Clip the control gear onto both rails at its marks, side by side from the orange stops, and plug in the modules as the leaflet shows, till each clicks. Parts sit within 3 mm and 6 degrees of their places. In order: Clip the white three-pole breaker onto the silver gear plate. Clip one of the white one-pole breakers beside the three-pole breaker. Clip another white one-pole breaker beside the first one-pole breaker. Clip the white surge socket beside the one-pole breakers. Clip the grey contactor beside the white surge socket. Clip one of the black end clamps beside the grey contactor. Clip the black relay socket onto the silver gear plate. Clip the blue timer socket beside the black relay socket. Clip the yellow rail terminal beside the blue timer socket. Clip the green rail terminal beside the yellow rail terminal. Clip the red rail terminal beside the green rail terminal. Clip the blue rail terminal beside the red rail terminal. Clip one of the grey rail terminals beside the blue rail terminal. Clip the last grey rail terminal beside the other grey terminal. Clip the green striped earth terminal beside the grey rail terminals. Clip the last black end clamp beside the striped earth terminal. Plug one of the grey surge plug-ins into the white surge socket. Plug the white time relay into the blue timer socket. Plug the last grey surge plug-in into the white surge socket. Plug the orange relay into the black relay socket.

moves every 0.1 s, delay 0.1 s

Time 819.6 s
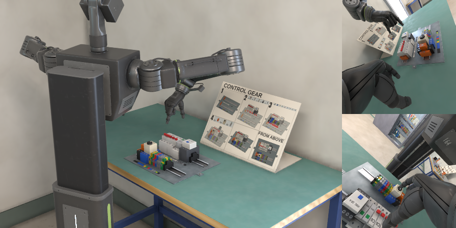C521 R504703767500600500426500433056t513493604i513585605m506537563r492534556l483533550e556631728 L438708800500600500400500508032t513491604i513431605m505463562r492466556l482467550e347637816

done
